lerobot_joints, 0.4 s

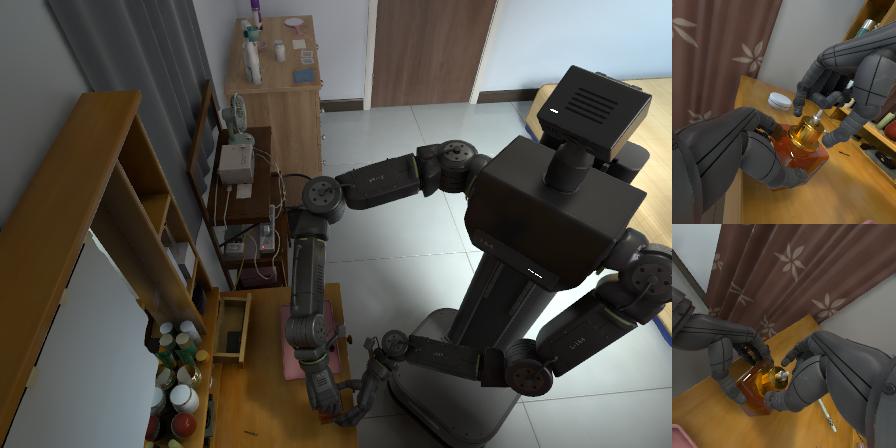R joints 79 40 -104 81 107 -36 -38, 564 -137 842, 0 -1 -100, 41 91 -1, 26, tips 13 13 104, 13 65 105, 5 37 62, -9 34 55, -18 34 49. L joints 31 -7 -74 62 -46 -65 168, 550 -132 791, 72 -56 -41, -62 -78 -1, 53, tips 16 -9 105, 16 -75 107, 5 -74 105, -10 -75 102, -23 -72 92. Torso joints 728. Base. Camera 771 92 1805, -47 -46 -75, -70 72 0
{"right_j1.pos": 78.6, "right_j2.pos": 40.4, "right_j3.pos": -103.5, "right_j4.pos": 80.9, "right_j5.pos": 107.0, "right_j6.pos": -36.2, "right_j7.pos": -37.8, "right_grip.pos": 32, "right_thumb_x.pos": 13.0, "right_thumb_y.pos": 12.9, "right_thumb_z.pos": 104.2, "right_index_x.pos": 12.9, "right_index_y.pos": 65.3, "right_index_z.pos": 105.2, "right_middle_x.pos": 4.9, "right_middle_y.pos": 36.8, "right_middle_z.pos": 62.2, "right_ring_x.pos": -8.6, "right_ring_y.pos": 34.1, "right_ring_z.pos": 54.8, "right_little_x.pos": -18.2, "right_little_y.pos": 33.6, "right_little_z.pos": 48.8, "left_j1.pos": 30.8, "left_j2.pos": -6.6, "left_j3.pos": -74.0, "left_j4.pos": 62.1, "left_j5.pos": -46.2, "left_j6.pos": -65.2, "left_j7.pos": 168.5, "left_grip.pos": 66, "left_thumb_x.pos": 16.3, "left_thumb_y.pos": -9.2, "left_thumb_z.pos": 104.7, "left_index_x.pos": 16.2, "left_index_y.pos": -75.1, "left_index_z.pos": 106.8, "left_middle_x.pos": 5.0, "left_middle_y.pos": -74.2, "left_middle_z.pos": 105.2, "left_ring_x.pos": -10.1, "left_ring_y.pos": -74.6, "left_ring_z.pos": 102.4, "left_little_x.pos": -22.5, "left_little_y.pos": -72.4, "left_little_z.pos": 92.5, "t1.pos": 728.4, "forward.pos": 0.0, "left.pos": 0.0, "turn_left.pos": 0.0}

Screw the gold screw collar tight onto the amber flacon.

{"right_j1.pos": 73.9, "right_j2.pos": 33.4, "right_j3.pos": -94.0, "right_j4.pos": 64.9, "right_j5.pos": 119.4, "right_j6.pos": -58.7, "right_j7.pos": -75.3, "right_grip.pos": 26, "right_thumb_x.pos": 13.0, "right_thumb_y.pos": 16.9, "right_thumb_z.pos": 104.2, "right_index_x.pos": 12.9, "right_index_y.pos": 61.7, "right_index_z.pos": 105.2, "right_middle_x.pos": 4.7, "right_middle_y.pos": 37.0, "right_middle_z.pos": 61.9, "right_ring_x.pos": -8.6, "right_ring_y.pos": 34.1, "right_ring_z.pos": 55.6, "right_little_x.pos": -18.0, "right_little_y.pos": 32.6, "right_little_z.pos": 50.0, "left_j1.pos": 30.7, "left_j2.pos": -6.5, "left_j3.pos": -74.0, "left_j4.pos": 62.1, "left_j5.pos": -46.3, "left_j6.pos": -65.1, "left_j7.pos": 168.7, "left_grip.pos": 47, "left_thumb_x.pos": 12.9, "left_thumb_y.pos": -35.2, "left_thumb_z.pos": 99.7, "left_index_x.pos": 15.8, "left_index_y.pos": -68.4, "left_index_z.pos": 107.2, "left_middle_x.pos": 5.2, "left_middle_y.pos": -61.9, "left_middle_z.pos": 104.0, "left_ring_x.pos": -10.0, "left_ring_y.pos": -72.2, "left_ring_z.pos": 102.5, "left_little_x.pos": -23.6, "left_little_y.pos": -73.3, "left_little_z.pos": 92.2, "t1.pos": 728.0, "forward.pos": 0.0, "left.pos": 0.1, "turn_left.pos": 0.0}
